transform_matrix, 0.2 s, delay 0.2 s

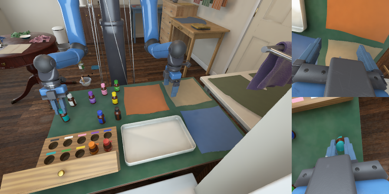R 504 -314 77, 34 0 -94, -1 -100 0, 21. L 498 244 112, 0 0 -100, -100 0 0, 94. Base. Camera 1023 -44 569, -71 21 -67, 25 97 3
right matrix: 0.941 -0.009 0.339 0.504 -0.008 -1.000 -0.003 -0.314 0.339 0.000 -0.941 0.077; gripper: 0.021
left matrix: -0.001 -1.000 -0.001 0.498 -1.000 0.001 -0.002 0.244 0.002 0.001 -1.000 0.112; gripper: 0.094
base: 0.000 0.000 0.000

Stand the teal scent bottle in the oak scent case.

right matrix: 0.940 -0.009 0.340 0.510 -0.008 -1.000 -0.003 -0.315 0.340 0.000 -0.941 0.120; gripper: 0.000
